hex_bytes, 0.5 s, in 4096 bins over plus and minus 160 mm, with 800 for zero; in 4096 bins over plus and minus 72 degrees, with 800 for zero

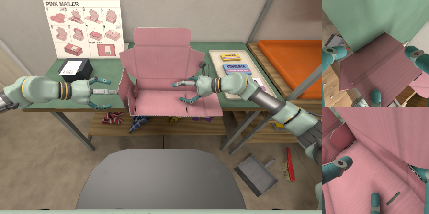R 93 472 477, -80 47 37, 59 74 34, 82, tips 0 -49 147, 42 24 147, -42 24 147. L -209 439 411, 71 55 44, -36 -26 90, 102, tips 0 59 147, 51 -29 147, -52 -29 147. Base. Head 0 52. Camera 525, 0 79 61, 100 0 0

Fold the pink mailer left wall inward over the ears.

80080080080080080046A8008008008008008008008008007D558C91C7BC7C33973708008228008157E78017D27E27F8800800800800800
